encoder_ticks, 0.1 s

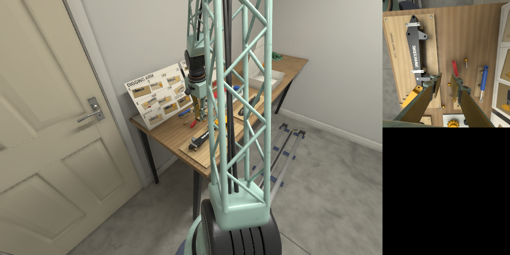R joints 42 27 122 -12 29 69, 482 -445 89, -3 -10 -99, 98 -18 -1, 32. Torso joints 72. Base. Head -49 42. Camera 35 147 659, 49 -56 -67, -75 -66 0
2522,2359,3434,1916,2373,2834,32,72,0,0,2048,1490,2526

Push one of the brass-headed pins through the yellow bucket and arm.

2460,2369,3442,1889,2336,2798,32,72,0,0,2048,1491,2526
